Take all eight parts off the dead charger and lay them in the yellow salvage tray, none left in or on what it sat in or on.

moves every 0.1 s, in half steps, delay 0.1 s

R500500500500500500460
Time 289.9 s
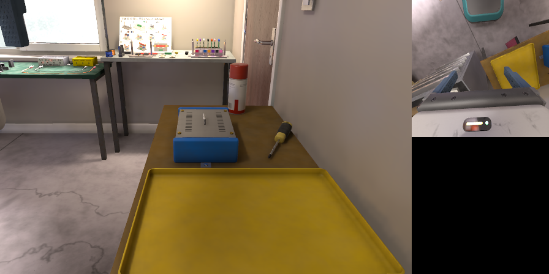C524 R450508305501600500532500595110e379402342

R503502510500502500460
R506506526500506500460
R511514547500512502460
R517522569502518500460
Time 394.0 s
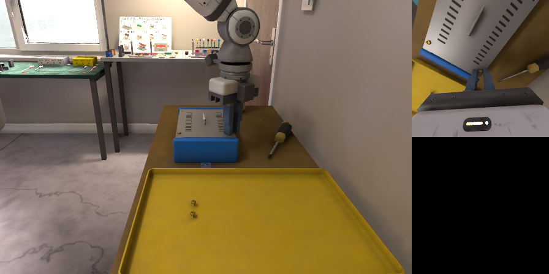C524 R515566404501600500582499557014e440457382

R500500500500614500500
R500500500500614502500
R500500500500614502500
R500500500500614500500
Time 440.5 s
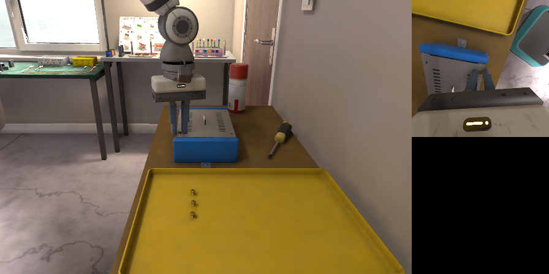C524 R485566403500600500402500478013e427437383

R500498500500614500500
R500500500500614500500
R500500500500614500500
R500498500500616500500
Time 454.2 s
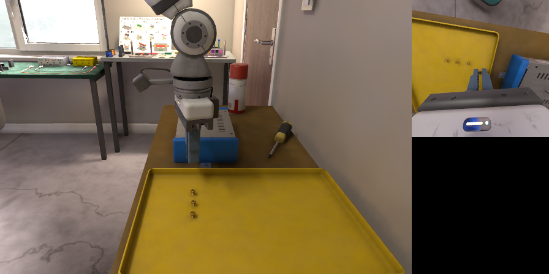C524 R494568371500600500480500598008e433439365

R498518500
R500506500500500500500
hold
hold
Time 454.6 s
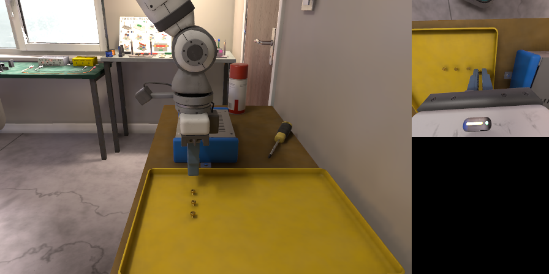C524 R494573371500600500490500599008e436443365

R500508502
R500520502
R500526500
R500522500
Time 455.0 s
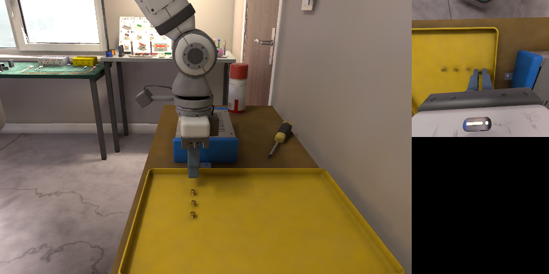C524 R494576371500600500489500599008e437445365

R500516500
R500512500
R500506500
hold
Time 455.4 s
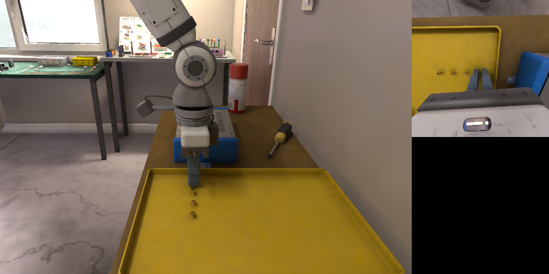C524 R494579371500600500489500599008e438447365

hold
R500500500
hold
hold
hold
R500500500500500500510
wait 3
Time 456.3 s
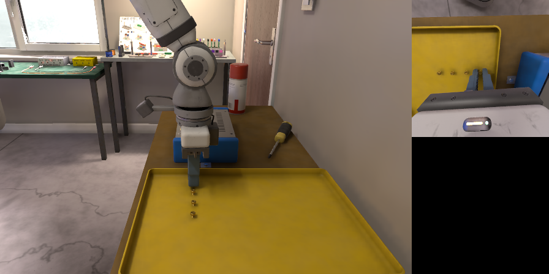C524 R494579371500600500489500599015e438447365

R500494500500500500505
R500480500
R498458502500496500500
R498432504500482500500
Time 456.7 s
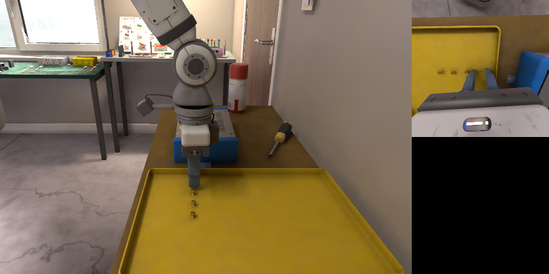C524 R495577371500600500489500599023e436444365

R501414514500466500500
R502412532500450500500
R504428554500436500500
R507454578500426500500
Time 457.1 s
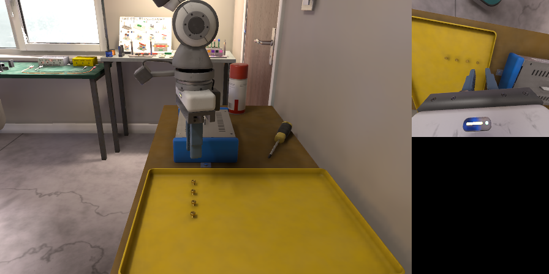C524 R495562374500600500467500594023e430436366

R509478596500418500500
R509492606500410500500
R510498610500408500500
R510500612500412502500
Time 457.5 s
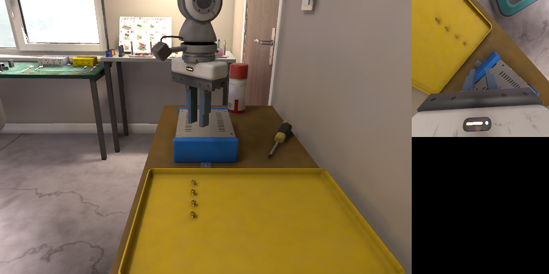C524 R496555393500600500420501560023e428435376

R512504609500422500500
R509510600502438500500
R508516582502456500500
R506520552500476500500
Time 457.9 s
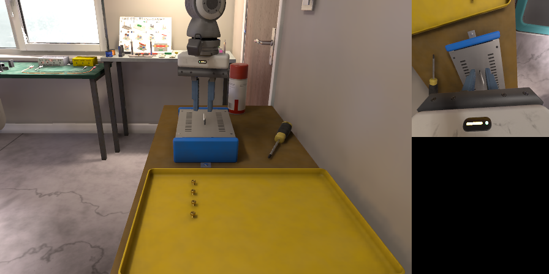C524 R499556418500600500400500504023e430444390

R502520528500490500500
R501512510
R500504502
hold
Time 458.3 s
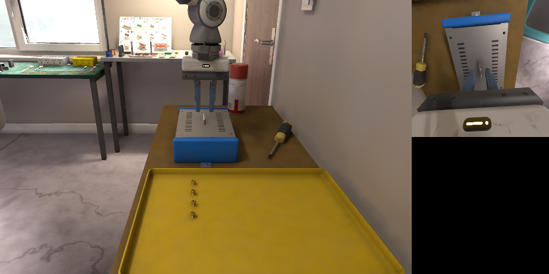C524 R499560424500600499400500496023e431447393

hold
hold
R500512500
R500524500
R500530500
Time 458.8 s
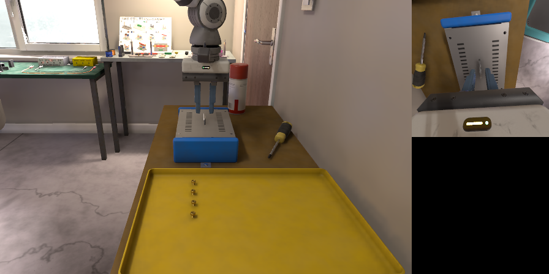C524 R499561424500600500400500496023e431447393

R500526498
R500514498
R500504500
hold
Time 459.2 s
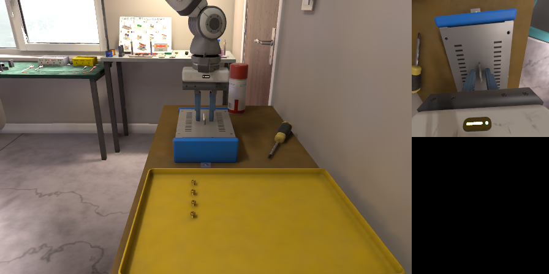C524 R500566423500600500400500496023e432450393

R500500500500500500478
R500500500
hold
hold
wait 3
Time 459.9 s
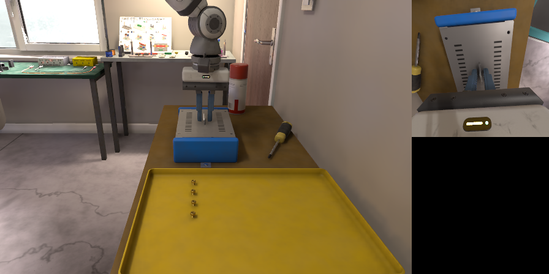C524 R499566423500600500400500496006e432450393

hold
hold
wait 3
R500488500
R500476498
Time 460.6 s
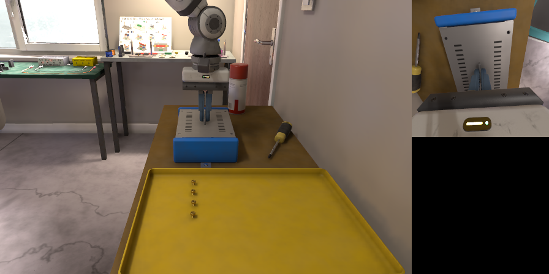C524 R499566423500600500400500496003e432450393

R501458492
R505448482
R511452455
R517464431502502500500
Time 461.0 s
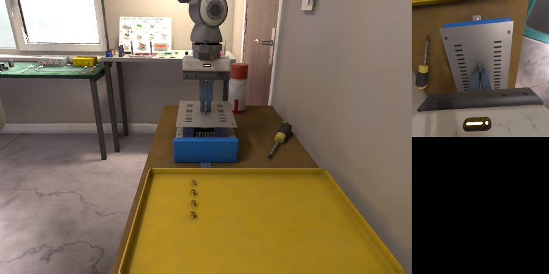C524 R501557419500600500400500496003e430444390

R524480408
R525492398500500500500
R527498394
R527496394
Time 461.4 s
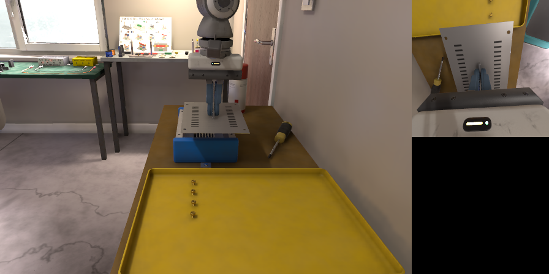C524 R505555401500600500400500497003e432442381

R526496392
R527496394
R527498394
R527498394
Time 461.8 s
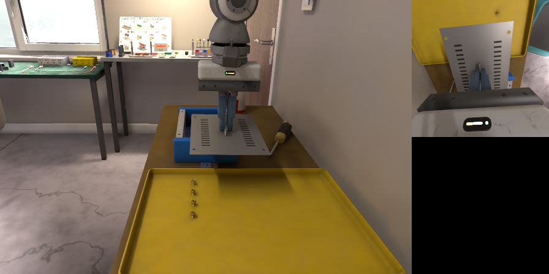C524 R511554378500600500400500497003e435442369

R525504396
R523514402500502500500
R520530420
R514544443
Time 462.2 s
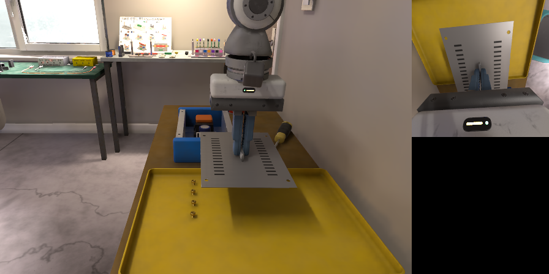C524 R516558355500600500400500497003e439448356

R508558469
R503564490
R500556498
R498538500
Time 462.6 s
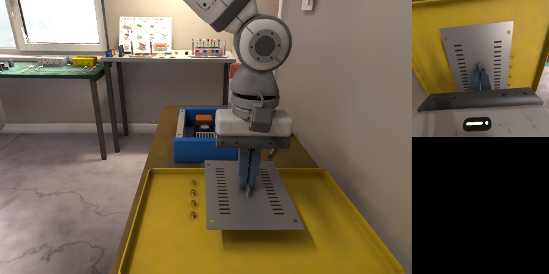C524 R518571351499600500400499497003e443456354

R498516500
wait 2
R500496500
R500498500
R500508500
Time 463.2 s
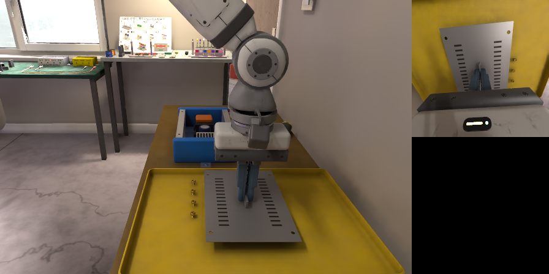C524 R517574351500600500400500497003e444457354

R498516500
R498522500
R500520500
R500516500
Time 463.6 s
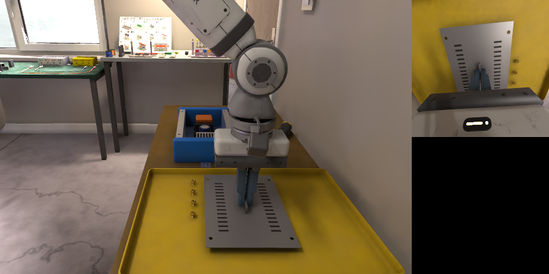C524 R517578351500600500400500497003e445461354

R500510500
hold
hold
R498504500502500500514
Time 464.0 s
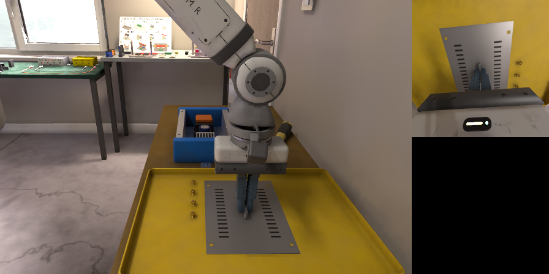C524 R518580351500600499400500497003e446461354

hold
hold
hold
hold
hold
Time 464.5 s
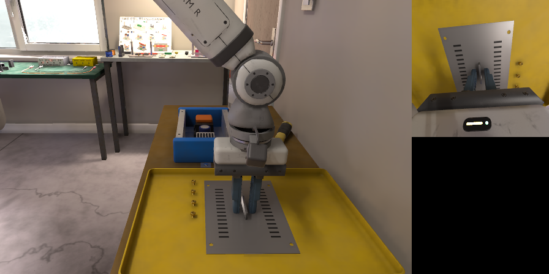C524 R517580351500600500400500497017e446462354

R500496500500500500540
R500484500
R500466500
R500442502
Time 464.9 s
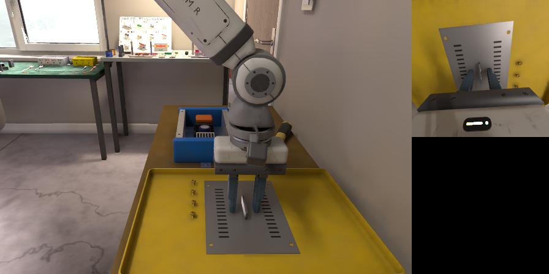C524 R517578351500600500400500497040e445459354

R498424506
R493418519
R486426535
R480446558
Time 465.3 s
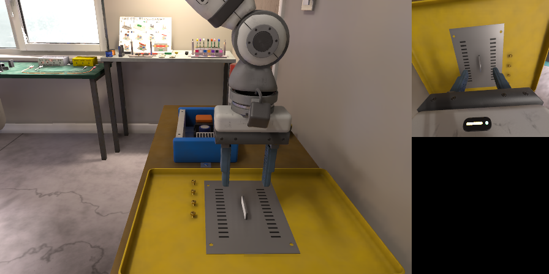C524 R517563354500600500400500497057e440449356

R475466578
R470484592
R469494598
R467498603
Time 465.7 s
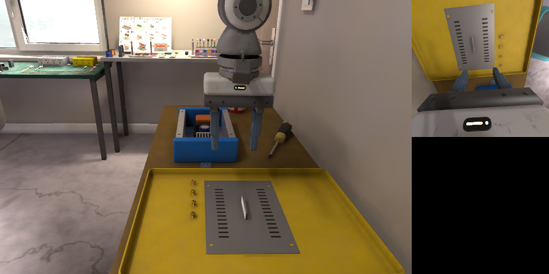C524 R512557368500600500400500497057e436443363

R467500603
R467502603500498500500
R467504599
R470514590
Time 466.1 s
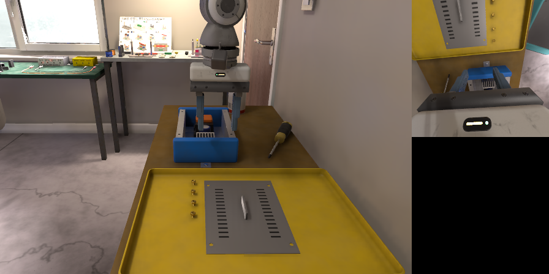C524 R504557392500600500400500497057e432441377

R475522574
R485528547
R494526525
R497518508
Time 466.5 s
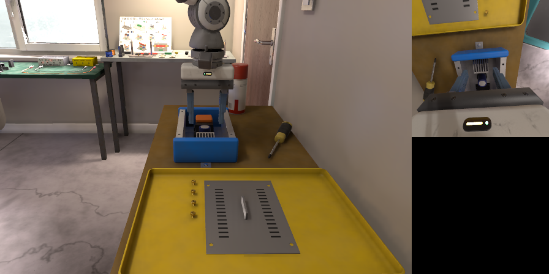C524 R500561406500600500400500497057e432444383

hold
hold
hold
R502510498
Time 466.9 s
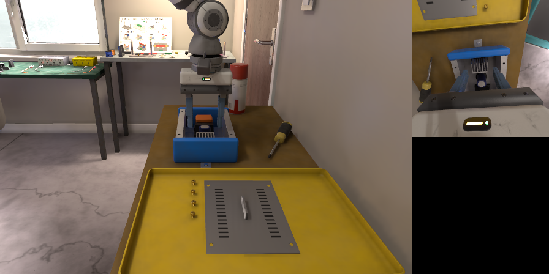C524 R500563406500600500400500496057e432444384

R502524498
R500540498
R500546500
R500540500
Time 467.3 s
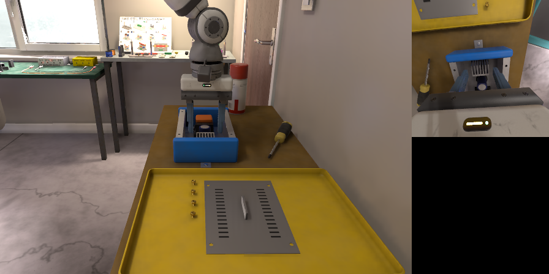C524 R500568406500600500400500497057e434447384

R500528500
R498514500
hold
hold
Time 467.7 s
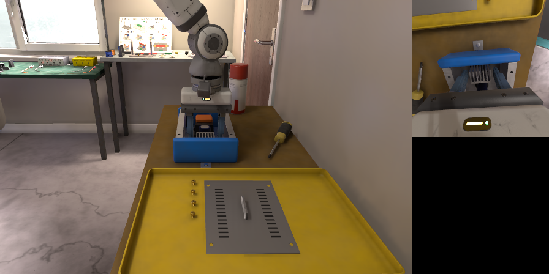C524 R500574406500600500400500496057e436451385

R500500500500500500460
R500500500500500500460
R500500500500500500460
R500500500500500500460
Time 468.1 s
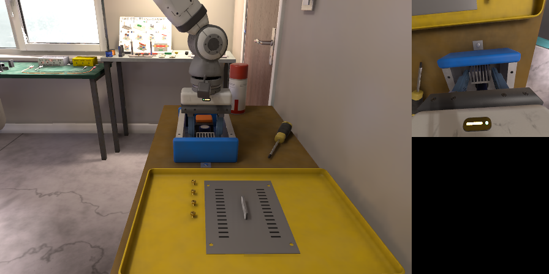C524 R500574406500600500400500496047e436451385

R500500500500500500460
R500500500500500500490
R500500500500500500490
R500500500500500500490
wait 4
R498490500
R498480500
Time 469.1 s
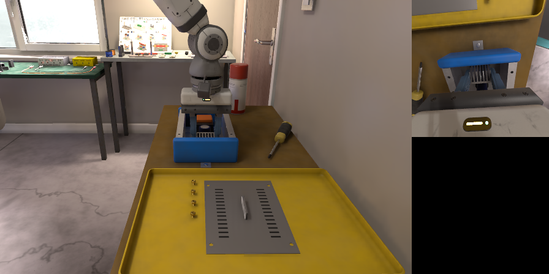C524 R500574406500600500400500496042e436451385

R500468500
R500458500
R500440500
R500424496
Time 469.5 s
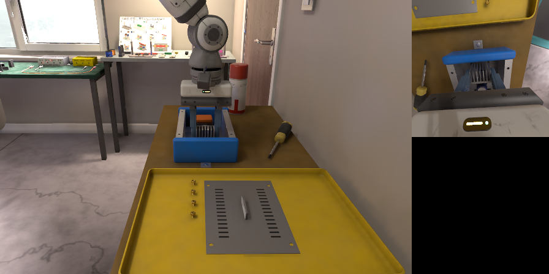C524 R500567406500600500400500496042e433445384

R497426484
R494440468
R486460443
R482476417
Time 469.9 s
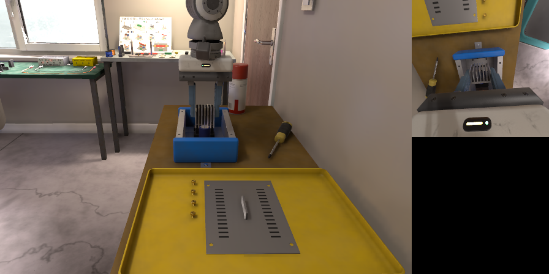C524 R499553401500600500400500496042e428436379

R477490401
R477496397
R475498396
R475498396
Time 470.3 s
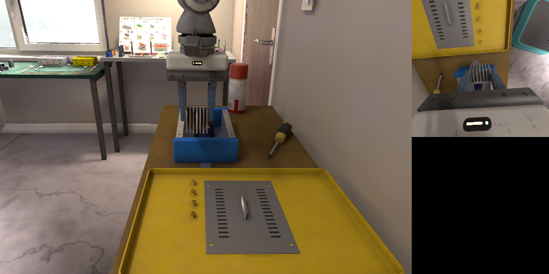C524 R495551384500600500400500497042e426431370

R475500396
R477500395500502502500
R475502396
R477506397
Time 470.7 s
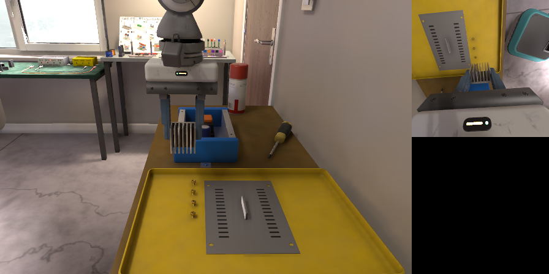C524 R490551361500600501400500497042e423427359

R477522407
R480540421
R486558445
R494566466
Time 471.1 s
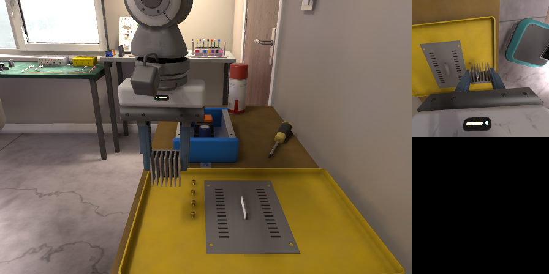C524 R485556342499600501400499497042e424428348

R497556484
R498538494
R498518498
hold
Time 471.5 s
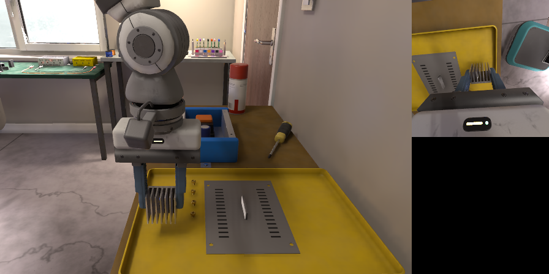C524 R484568337499600500400499497042e429435345

hold
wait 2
R500510502
R500520502
R500524500
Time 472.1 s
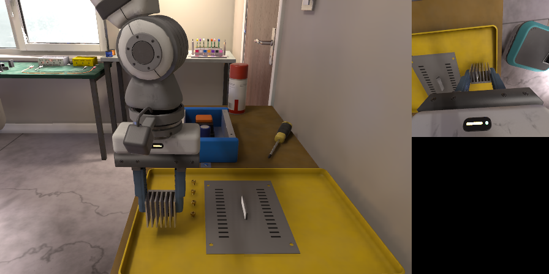C524 R484570337500600500400500497042e431436345

R500520500500500498500
R500516500
R500512500
R500506500
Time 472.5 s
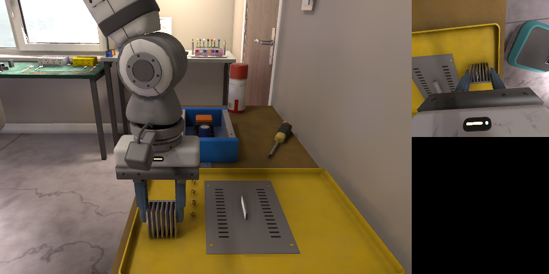C524 R484574337500600500400500497042e432438345

hold
hold
hold
R500502500500500500514
hold
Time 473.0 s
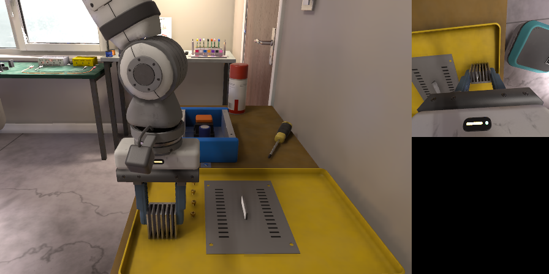C524 R484575337500600500400500497042e432439345

hold
hold
hold
hold
R500490500
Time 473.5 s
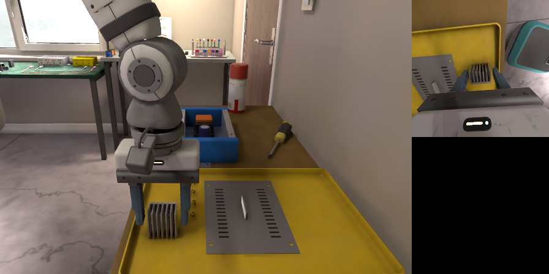C524 R484575337500600500400500497056e433439345

R500476500
R500456502500500500488
R500438504
R503432516
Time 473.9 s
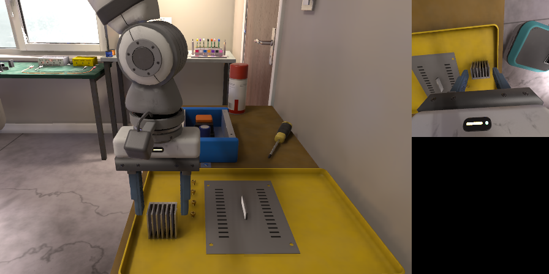C524 R484566337500600500400500497054e428433346

R504440534
R510458559
R516476583
R519488599
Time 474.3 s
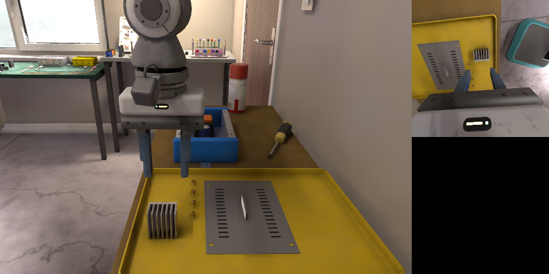C524 R486557349500600500400500497044e425428353

R519496605
R519500605
R520500607
R520500607
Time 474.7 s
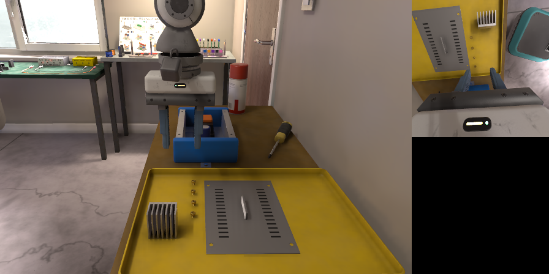C524 R490556368500600500400500497044e426430362

R520500607
R519500605
R519498605502498500500
R519500605
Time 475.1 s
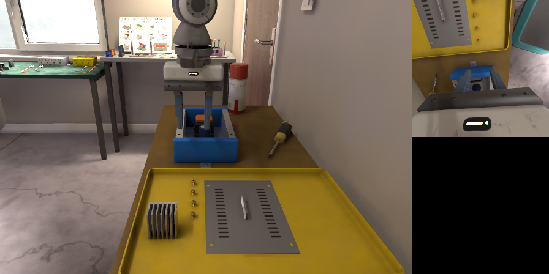C524 R494557391500600500400500497044e428434373

R519502605
R519510599500500500500
R516518587
R512526563
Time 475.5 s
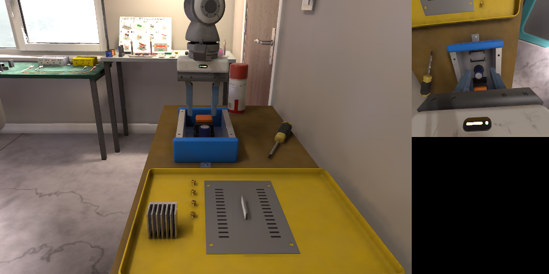C524 R499558414500600500400500496044e430443387

R507528536
R503522516
hold
hold
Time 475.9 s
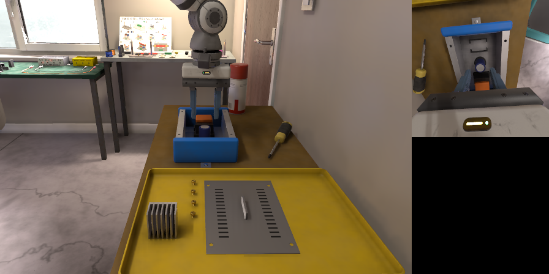C524 R500563420500600500400500496044e432447391

hold
hold
R500512500
R500526498
R500540498
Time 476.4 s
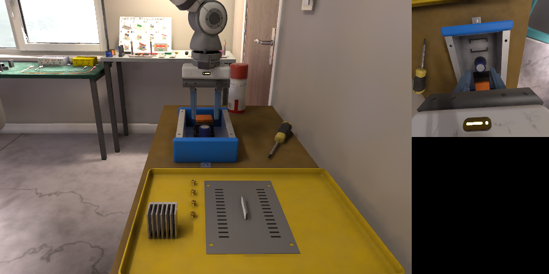C524 R500564419500600500400500496044e433449391

R500546500
R500540500
R498530500
R500514500
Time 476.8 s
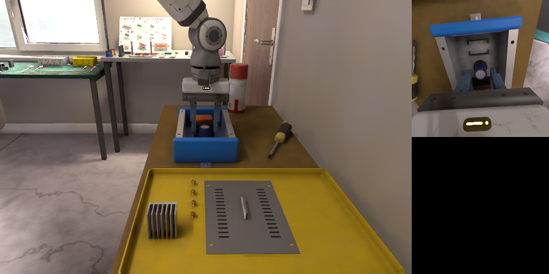C524 R500573419500600500400500496044e435454392

hold
R500500500
R500500500500500500460
R500500500500500500460
R500500500500500500460
